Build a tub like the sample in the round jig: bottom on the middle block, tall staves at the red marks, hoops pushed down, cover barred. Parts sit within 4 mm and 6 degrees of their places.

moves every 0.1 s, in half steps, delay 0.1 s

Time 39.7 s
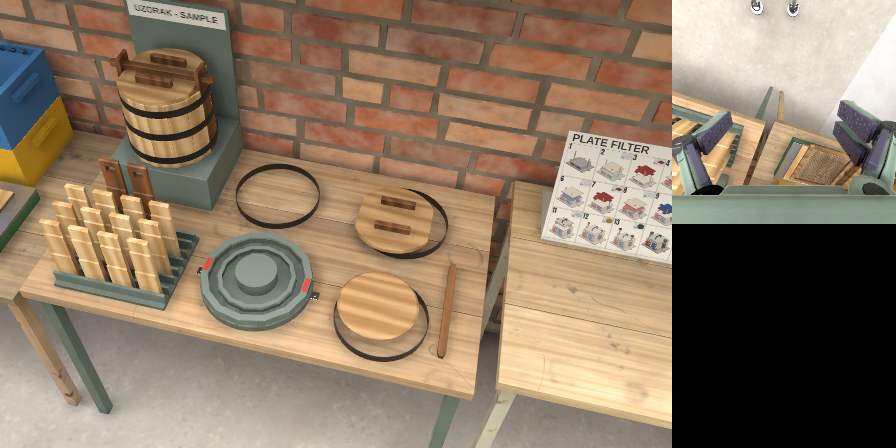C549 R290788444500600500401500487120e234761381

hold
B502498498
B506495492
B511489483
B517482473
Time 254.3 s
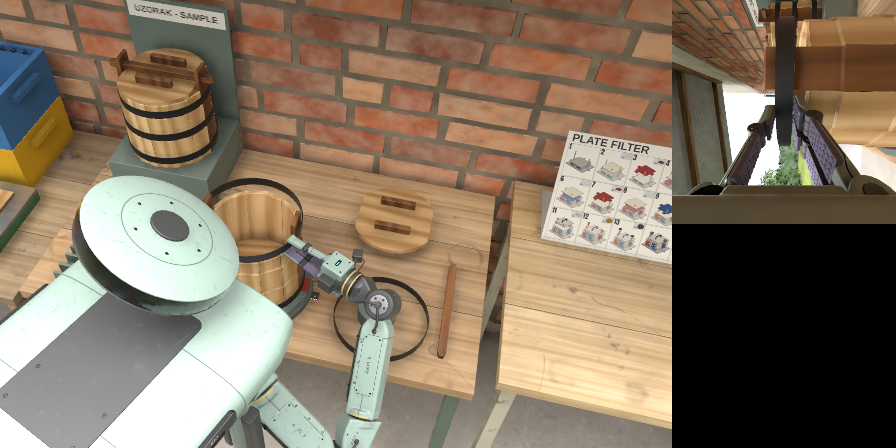C549 R488798484421495561496600503022e513855379

R500542500
R500548500
R500554500
R500558500
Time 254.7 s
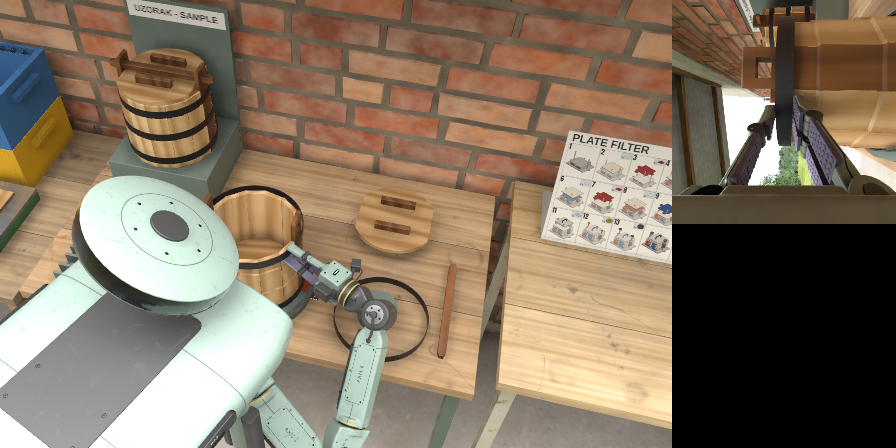C549 R487806484422495563496600503022e506861378

R500560500
R499558498
R500550500
R500540500499500498500
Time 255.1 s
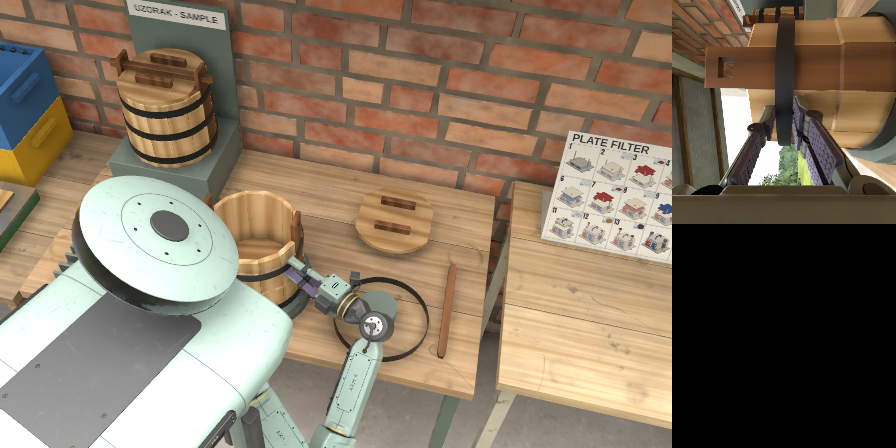C549 R487818484422495563496600503022e497866377

R498530501496498495500
R500524500492500491510
R500512500493500492504
hold
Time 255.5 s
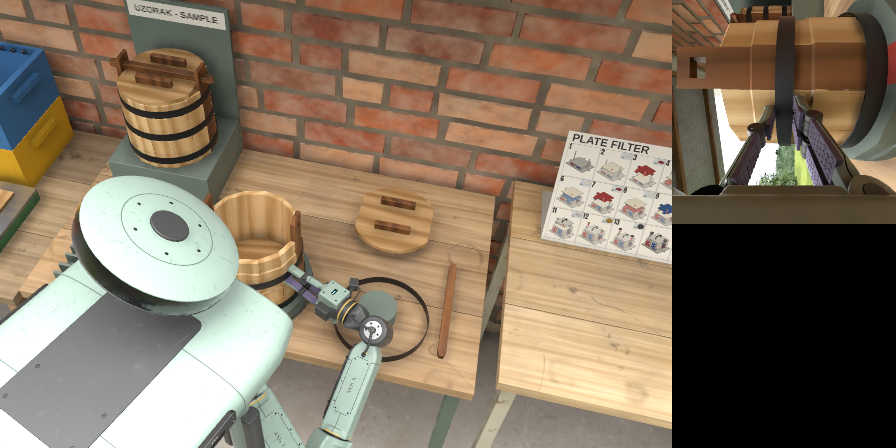C549 R487825484422500563500600500022e495866376

R500500500
hold
R502502499501500504500
R503504497502500506500
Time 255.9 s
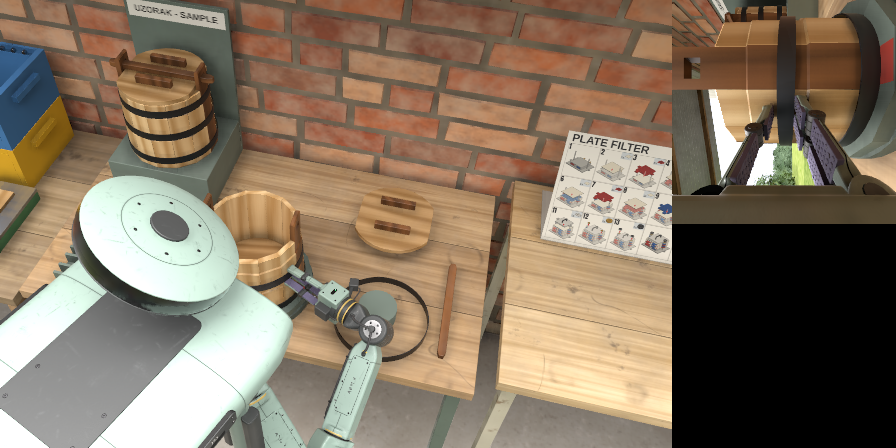C549 R487826484422502563502600499026e496865375

R503512497
R502518499
R499522498
R499522498
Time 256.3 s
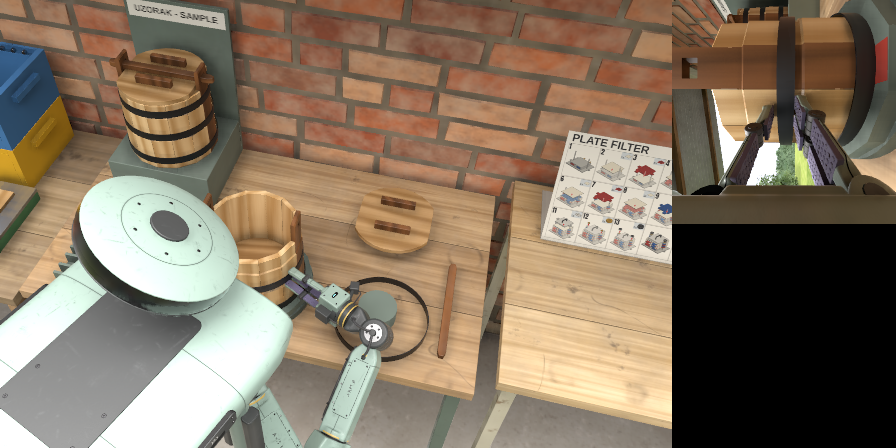C549 R488828484422499563499600500026e493867375

hold
hold
R507500496
R515500490
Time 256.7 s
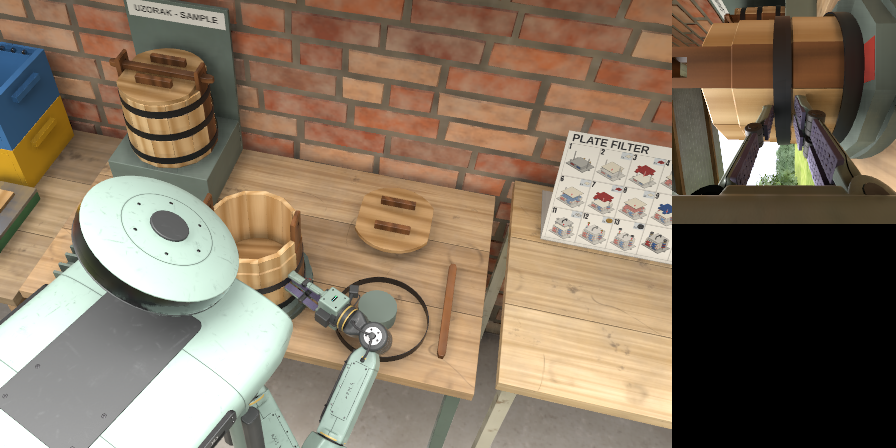C549 R487831484422499563499600500026e492867375

R516500489
R515500490500498500487
R524492488502498499500
R539484485503496495500
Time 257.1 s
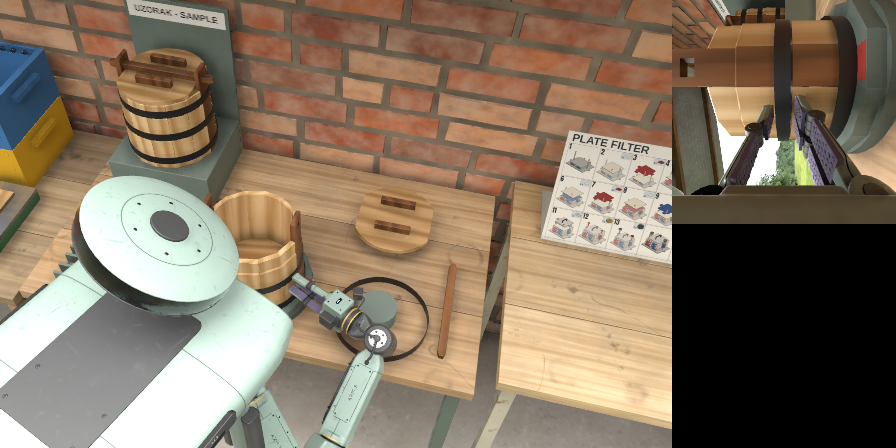C549 R490831482422499563499600500025e493866374

R553490491510482478500
R558502503519464460500
R562510518522454449500
R566514522523452446500
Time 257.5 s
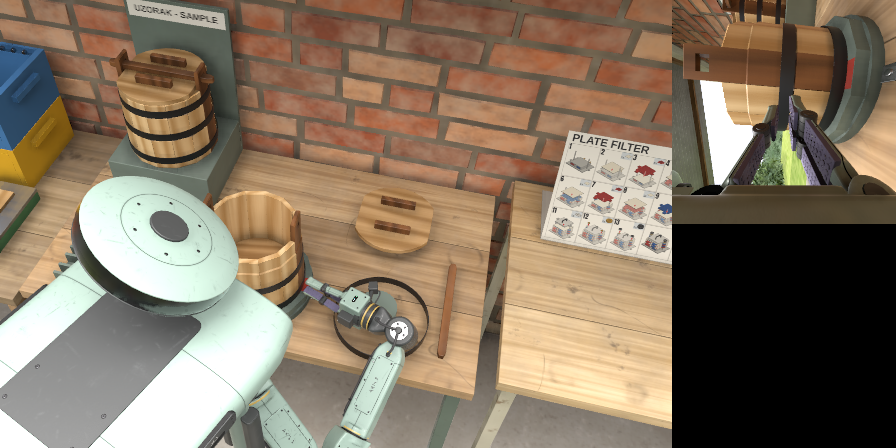C549 R500829480415508552513599507013e507860378

R569516525523454446500
R573520527521454445500e604388566
R574520528519456442500e598356550
R575518526515458440500e583342542
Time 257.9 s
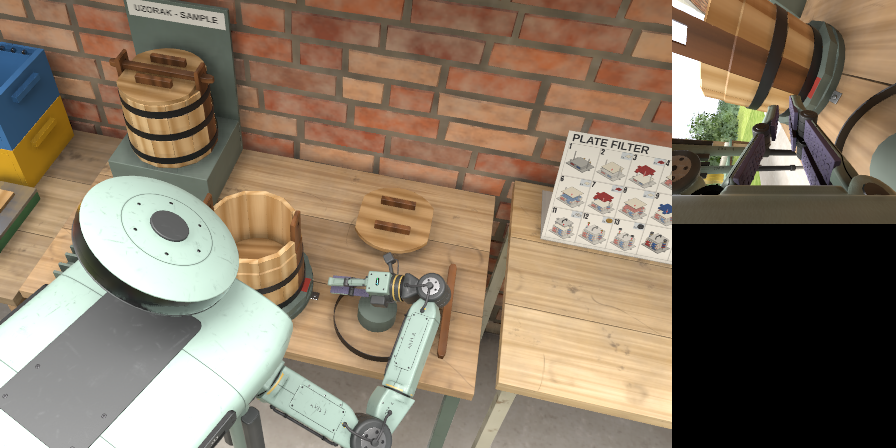C549 R515832485410535526542585532013e531842393

R579520527513460439500e565344545
R583522529512462437500e546346545
R587522531511464433500e529350541
R591522530511466430500e515382539
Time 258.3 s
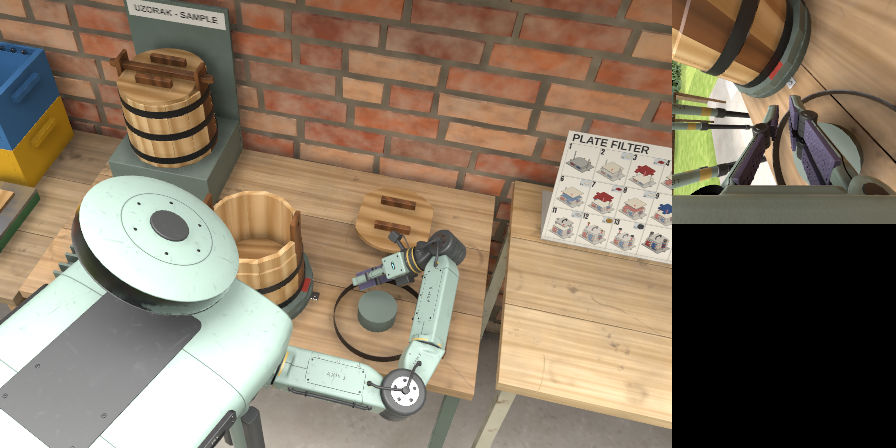C549 R530836491427568507560559554013e545811403

R594522530508472430500
R598524532506476427500
R595526531504482425500
R587530531504488431500
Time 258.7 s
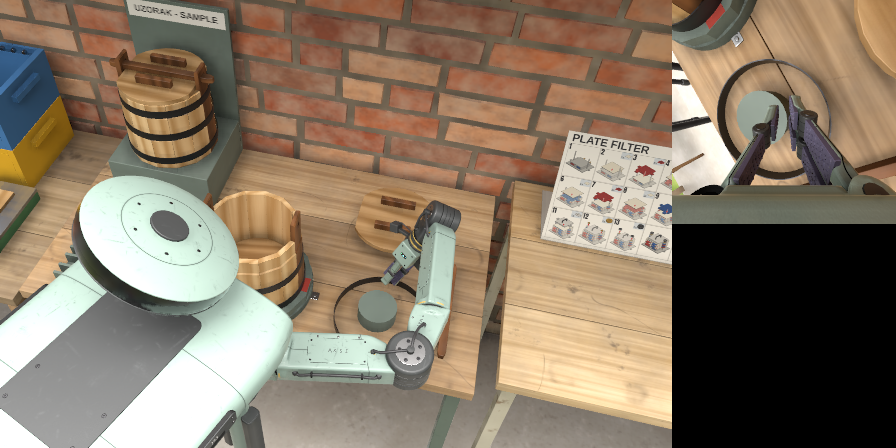C549 R549840497466594500567524570013e547792410

R562538520502494453500
R532544510500498479500
R513534502
R503516500
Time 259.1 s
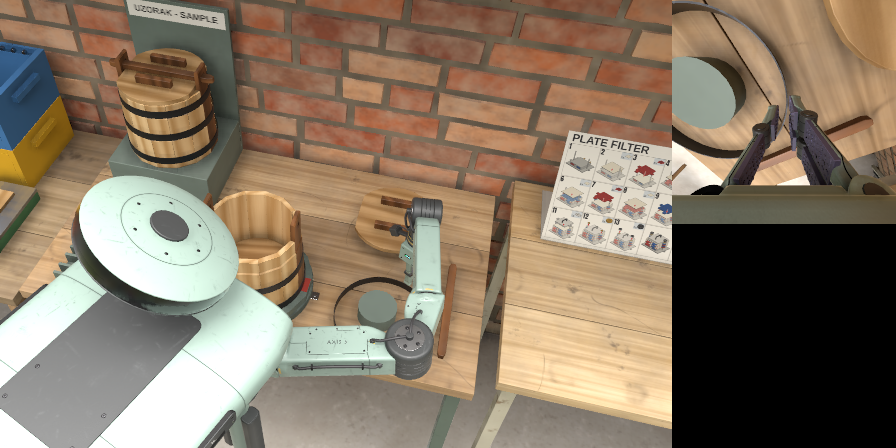C549 R562847501498600499567502574013e547788413

hold
hold
hold
R503514500502500499500
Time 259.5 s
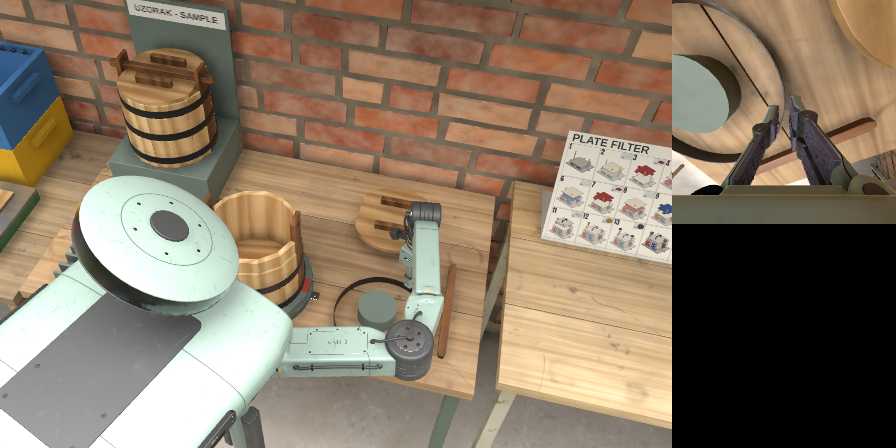C549 R562849501499600499567501574013e547789413

R503528500
R502540499502502499500
R500540500
R500534500
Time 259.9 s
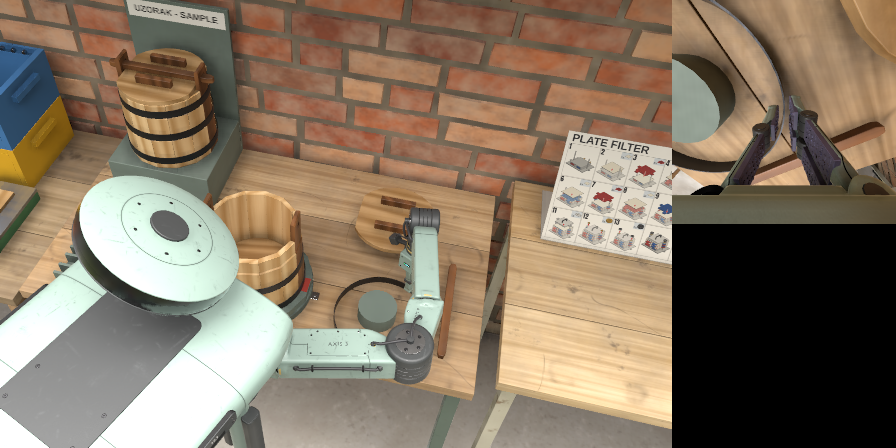C549 R563855501500600500568500573013e547791412

R500526500
hold
R500504500
hold
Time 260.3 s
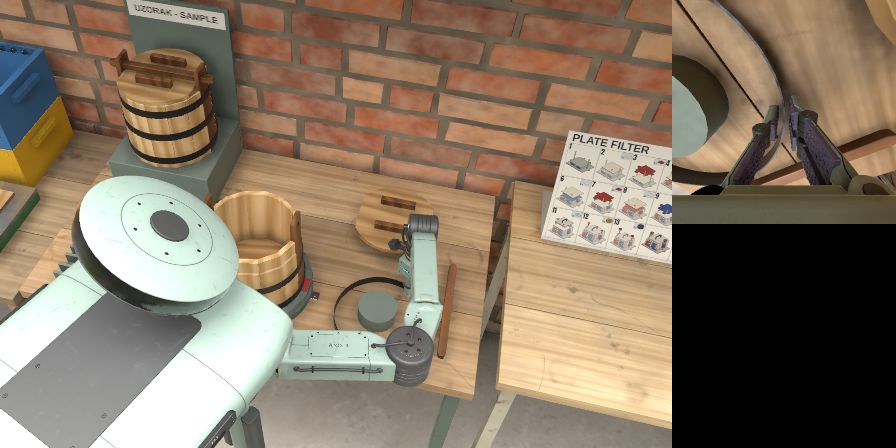C549 R563860501500600500568500573013e547794412

R500500500500500500487
hold
hold
hold
hold
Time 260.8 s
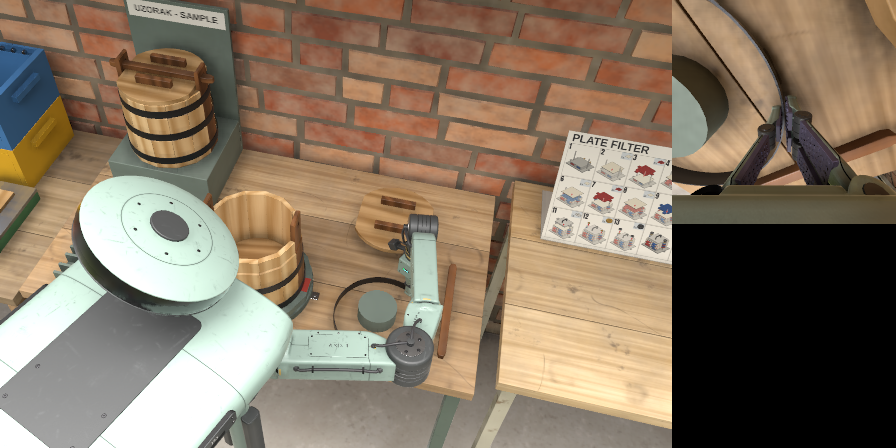C549 R563860501500600500568500573003e547794412

hold
R500492500
R500476500498498501500
R500456500
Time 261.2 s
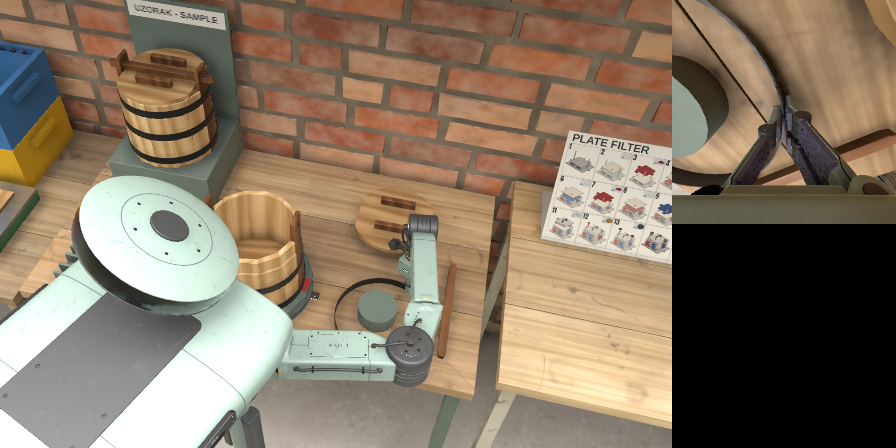C549 R562859501500600500568500573002e547793412

R500446500497500503500
R500442500
R501450502495500504500
R500466500
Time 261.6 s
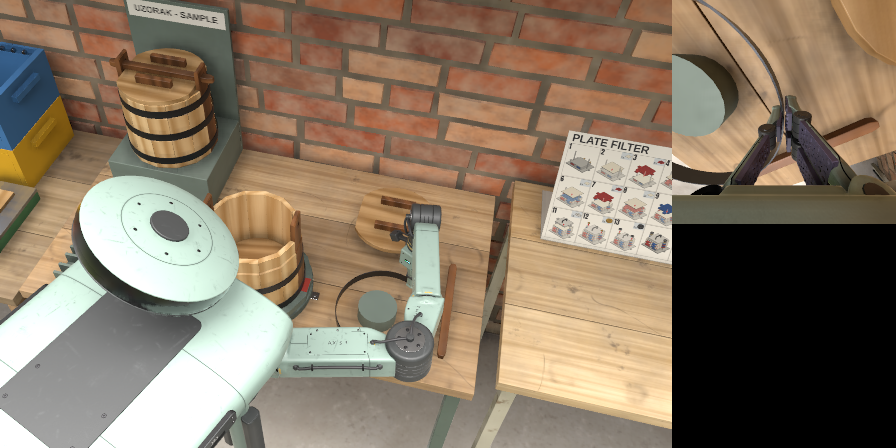C549 R563850502499600500568501573002e547788413

R500482500
hold
hold
hold
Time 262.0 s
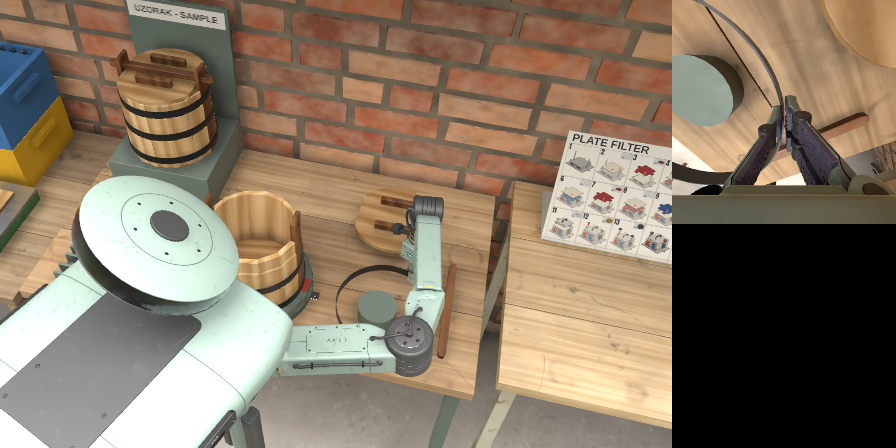C549 R563845502499600499568502573002e547786413

R491476502497498503500
R482448507497494503500
R472416513498492501500
R466396516498490501500
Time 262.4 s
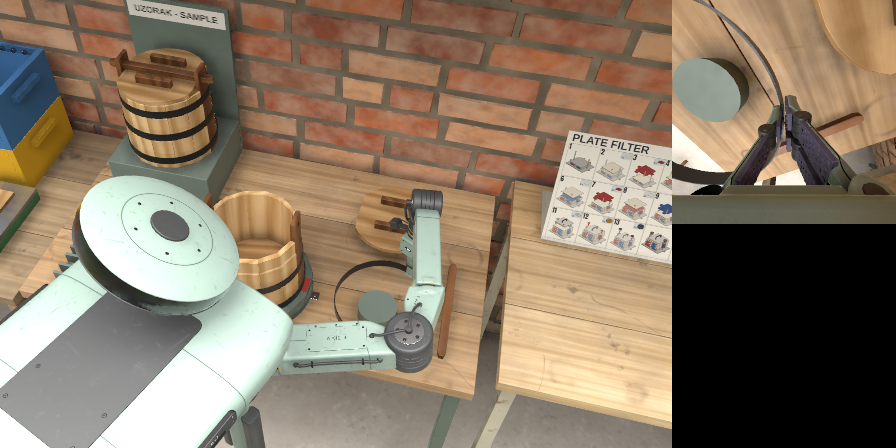C549 R561839503498600498566502575002e547784414

R462386517497488503500
R462384517497488503500
R462384517500488503500
R462384517500488503500
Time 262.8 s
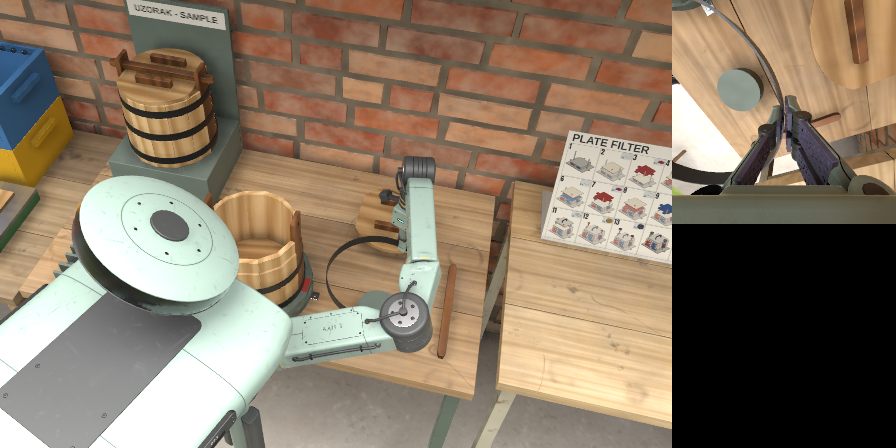C549 R553816506498600498560503580002e545773418

R461382515497488503500
R456382516497488503500
R444388521498488501500
R430402526498488501500
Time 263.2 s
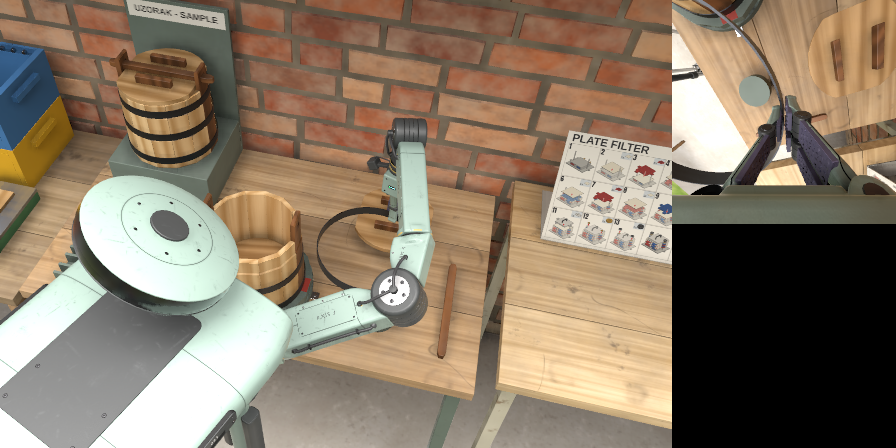C549 R545792509497600497552504585002e540761425

R408428534498486501500
R388458541498486501500
R378484542498486501500
R373498543498488501500
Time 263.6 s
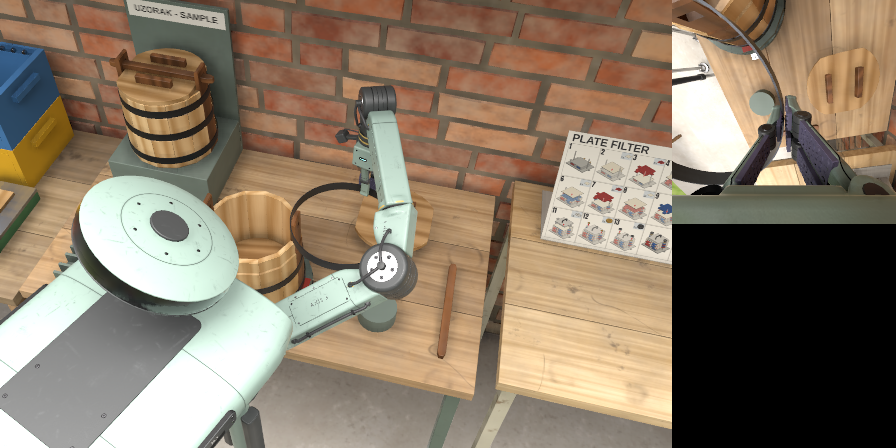C549 R525779517497600497544504590002e535753434

R373504543498488501500
R373504543498488501500
R372504541498488501500
R374504540498488501500
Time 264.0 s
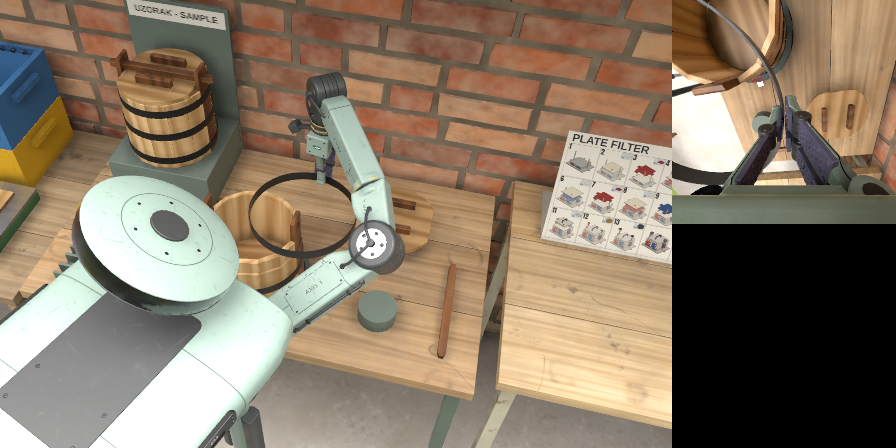C549 R499780526498600497537504593002e530750446

R376504540500488503500
R381504539500488503500
R403502531498490501500e458504565
R432502522498492501500e472516553
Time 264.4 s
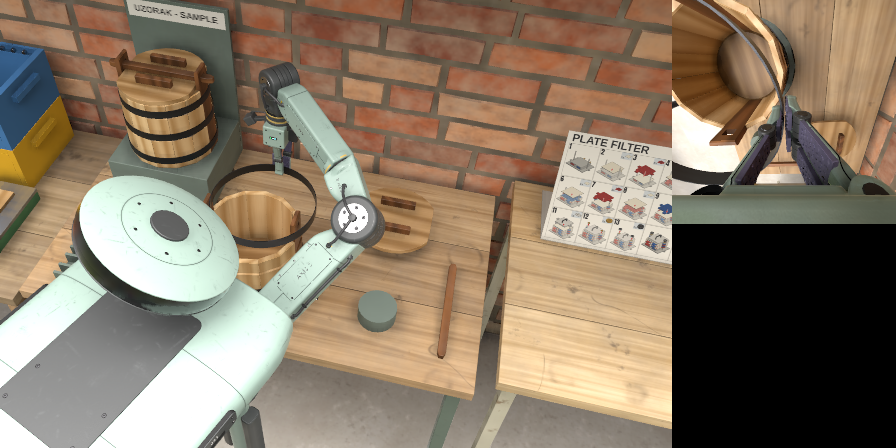C549 R474781534498600497529504596002e521748460

R465500511e487518534
R487500506
hold
hold
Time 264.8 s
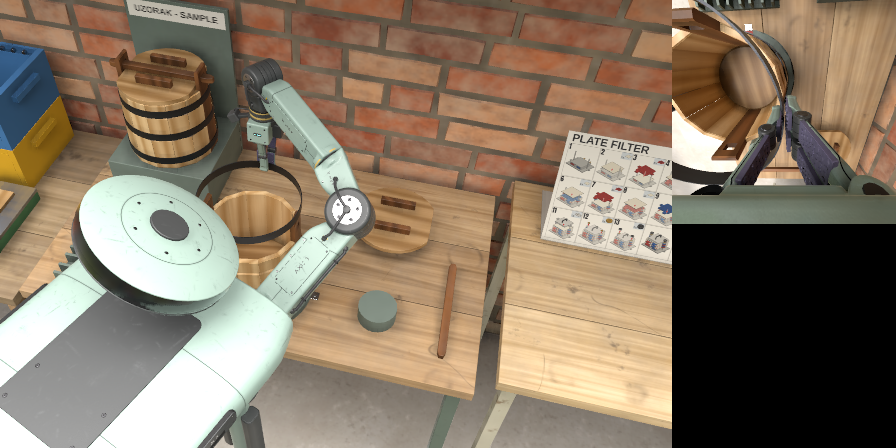C549 R467781536498600497527504596002e517750468

hold
R499510498496498498500
R497522500
R497532500
R500534500
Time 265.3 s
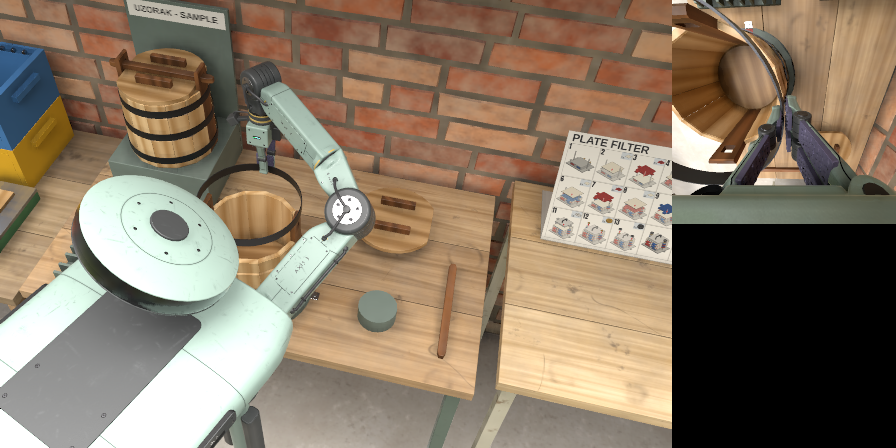C549 R467784536499600496526504597002e517751468

R502542499
R502548499500500500500
R499540496506500498500
R498526494515500495500
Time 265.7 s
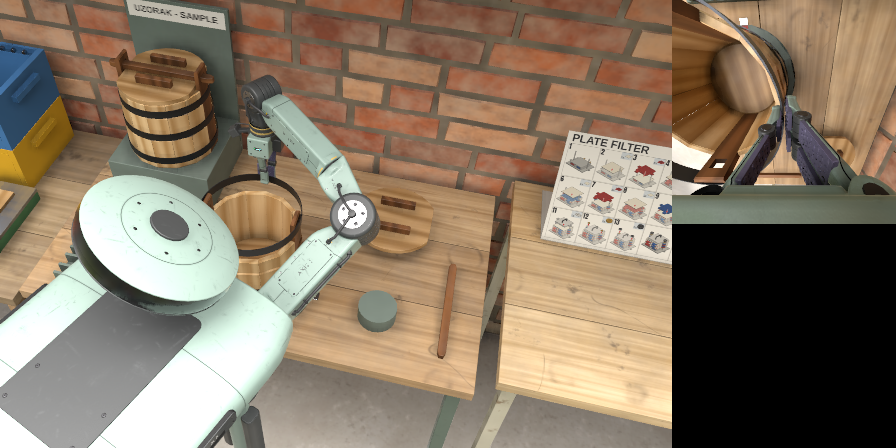C549 R467793536499600497526503597002e520755468

R497514490522498495500
R498512489523498496500e528514471
R498512489520500496500e526524481
R498512491517500496510e521526490
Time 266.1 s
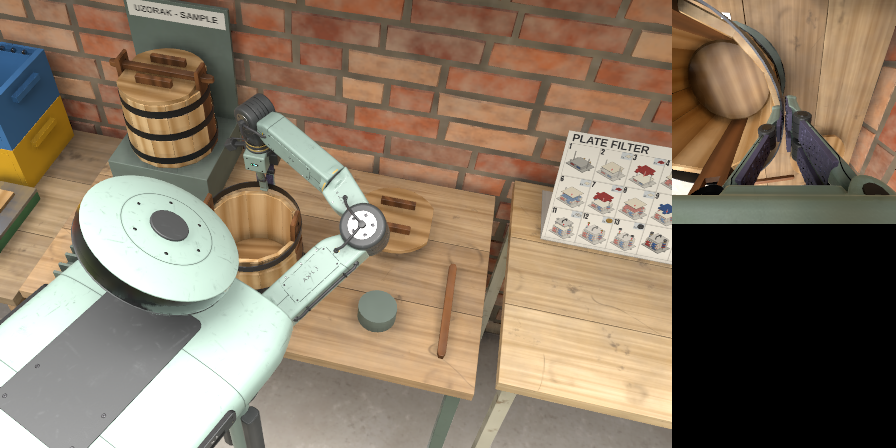C549 R467797534503599514525486596002e525756462

hold
R500502497502500499500
hold
R500496500500500500520
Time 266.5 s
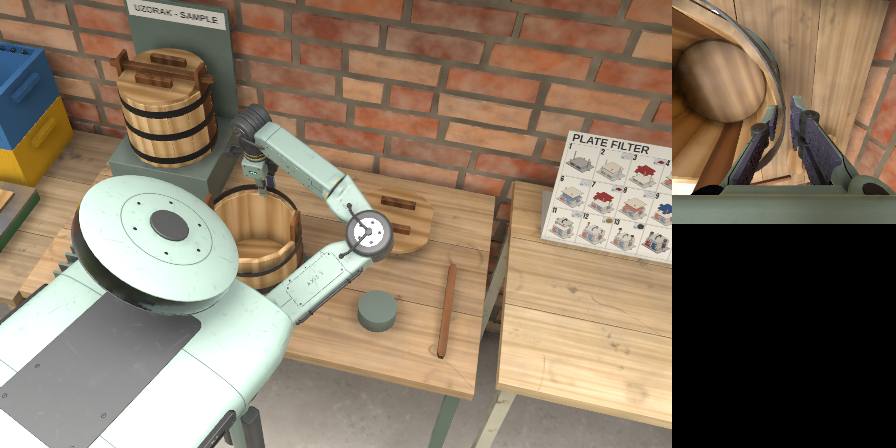C549 R466798533505598520525479595016e528759461

R499476496
R499454490497500503500
R505430478487502506500
R510416468475506514500
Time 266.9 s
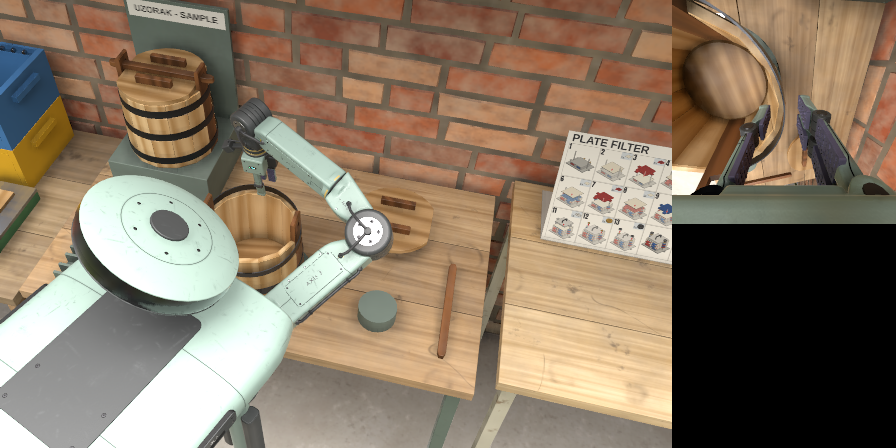C549 R466792532504598518525481595036e527757460

R519410457461512525500
R528412447452518539500
R536430435450522546500
R543450424452528552500
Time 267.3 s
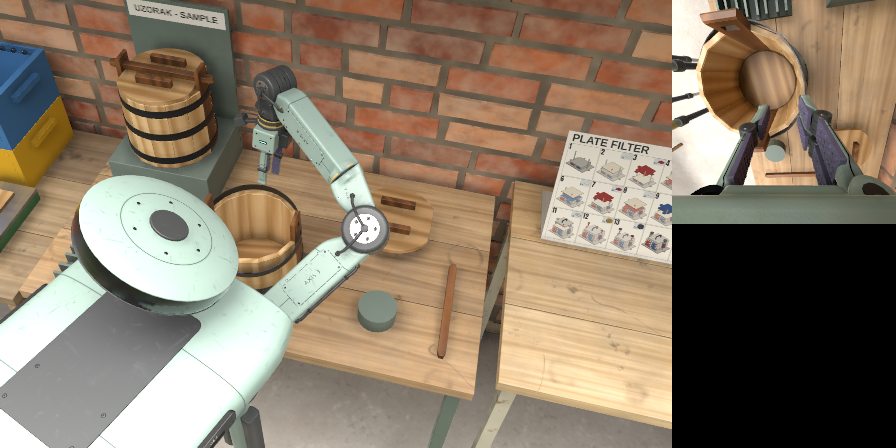C549 R470774522483598492535513593036e525754460

R546474416458532552500
R549486410462534554500
R551494412469538556500
R548496417472542556500
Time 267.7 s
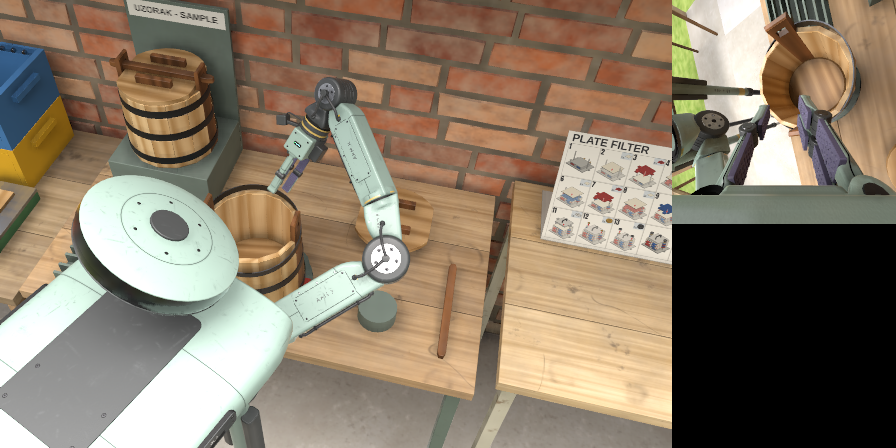C549 R480769505446581475541551576036e535763449

R543504424474544556500
R538510433479546555500e538598362
R537526439482550555500e523610349
R535540446485552553500
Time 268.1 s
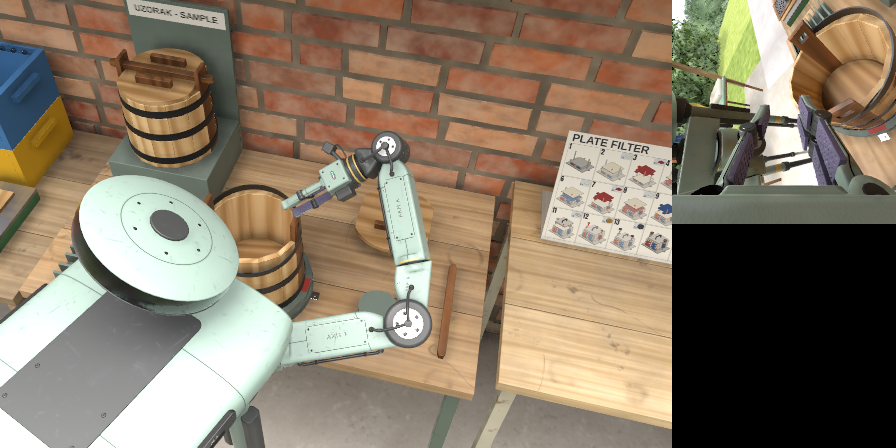C549 R488770490414550488537576553036e546782423

R531570453488552550500
R527596461489554549500
R521616469491556548500e424658347
R516618476492554543500e399644360
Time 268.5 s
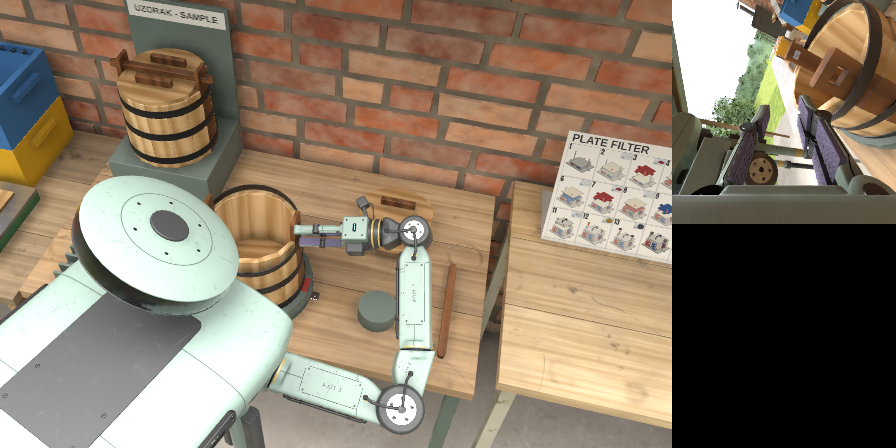C549 R494785481404516521523591534036e543810392

R513616481493554541500e376632377
R510610487493552538500e363618396
R493576501495536525500
R476538512499518511500
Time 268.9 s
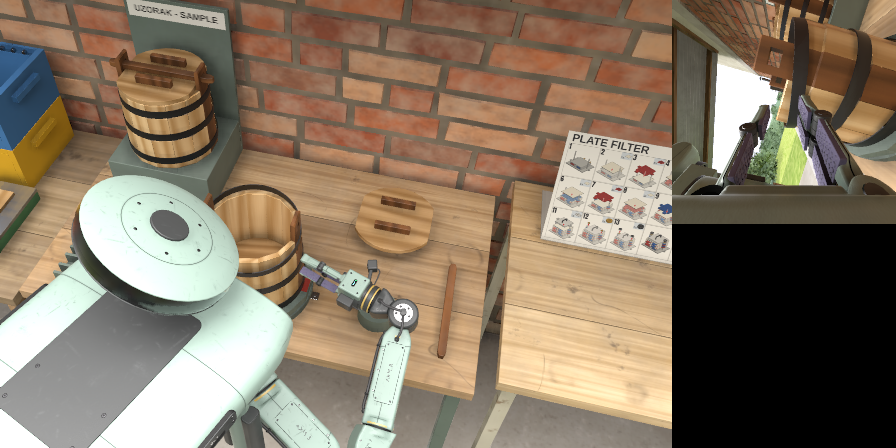C549 R496808478417491555506597525036e518838366

R478514514
R490504506499502498500
hold
hold
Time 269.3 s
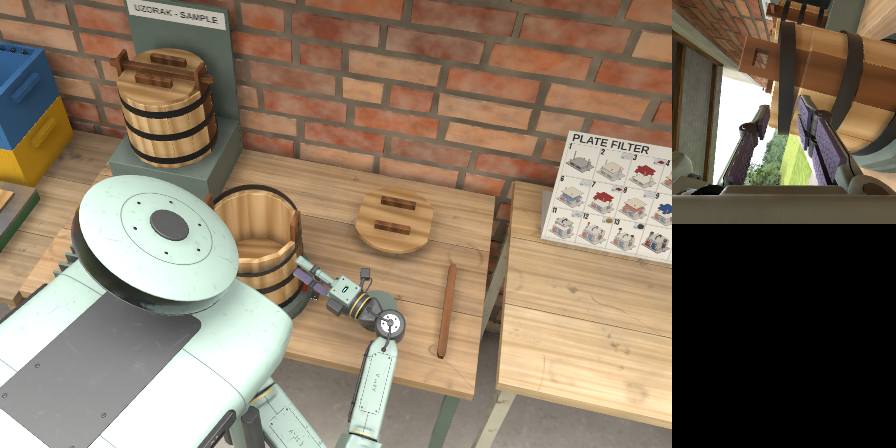C549 R493811480420489559505597524036e511843363

hold
R491502508498500504500
R480504517497500508500
R476504521497500508500
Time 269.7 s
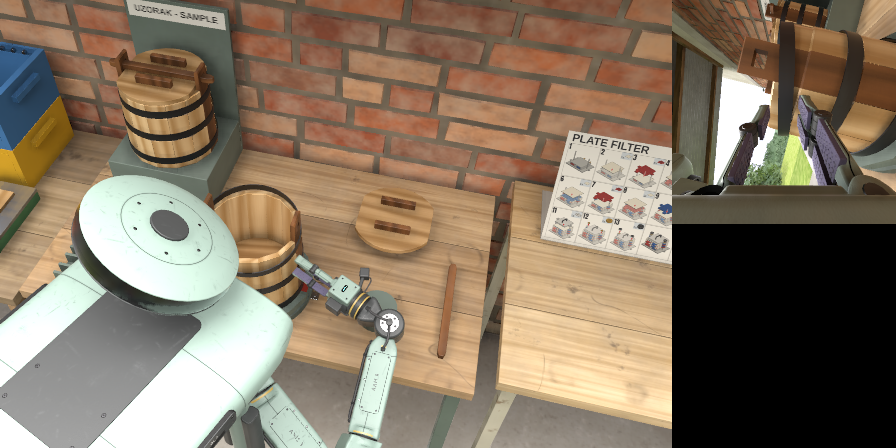C549 R492811481420489559503597523036e511843363

R477500520497500505500
R480498514
R484498511
hold
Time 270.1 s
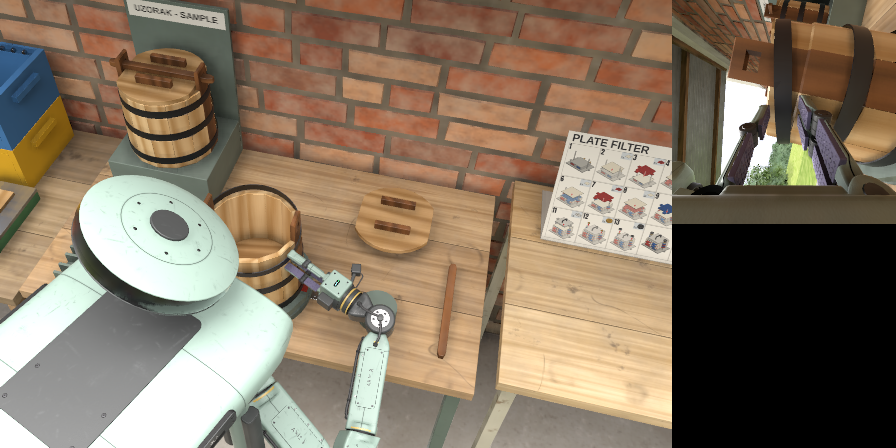C549 R487811485420487559500598522036e512844365

hold
hold
R497500503500500500464
hold
hold
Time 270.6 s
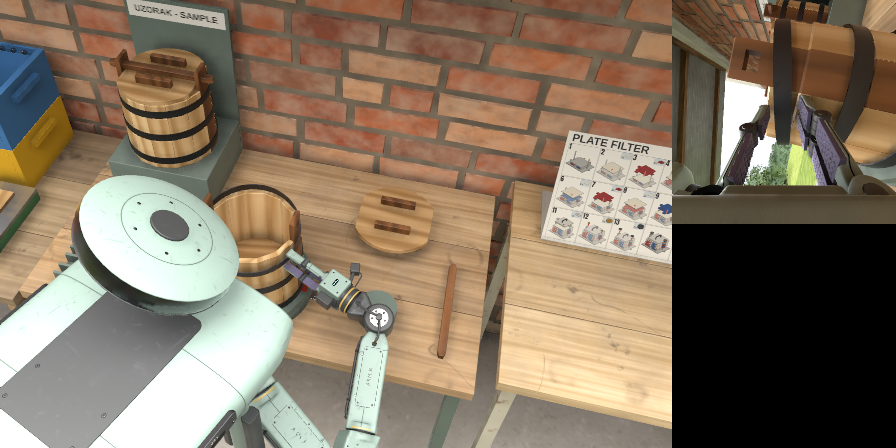C549 R487811485420487559500598521035e513844365

hold
hold
hold
hold
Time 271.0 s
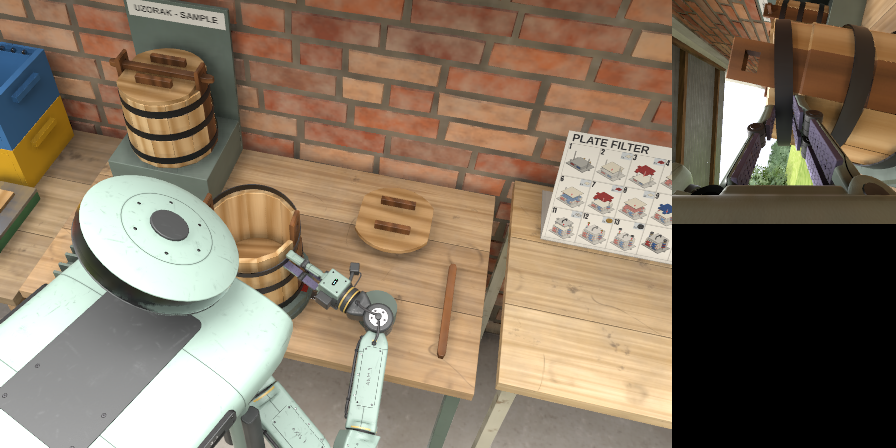C549 R487811485420488559501598522022e513844365

hold
R498496501
R497488500498500504500
R497478500495500507500
R499472498495500507500
